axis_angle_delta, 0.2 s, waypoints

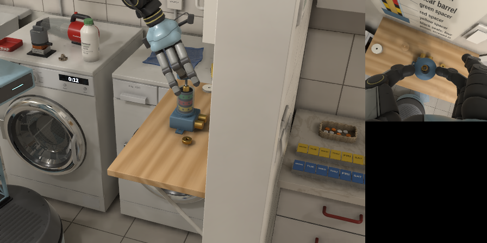R 834 230 1156, 47 18 -86, 47 -88 7, 45, tips 0 -37 159, 30 94 176, 0 31 161, -30 96 176. Base. Camera 1459 -909 1799, -41 74 -53, 87 50 2

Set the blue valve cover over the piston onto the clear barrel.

position: 0.3 -0.1 -3.0; rotation: -0.23 0.97 0.00 11.2; gripper: 3.1; thumb: 0.0 0.8 -0.3; index: 0.0 0.1 0.0; middle: 0.0 -1.2 -0.5; ring: 0.0 0.0 0.0
base: 0.0 0.0 -0.1
